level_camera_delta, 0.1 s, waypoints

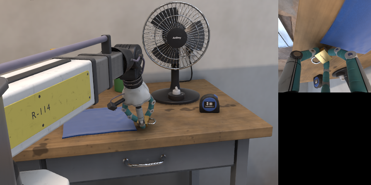R -5 393 994, 14 93 34, -12 -32 94, 33, tips 0 -25 146, 17 9 142, -22 20 146. Camera 424, -1 29 96, 100 3 0

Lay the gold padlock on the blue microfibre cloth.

R498491500510502499485t500516493i494498498m515483492
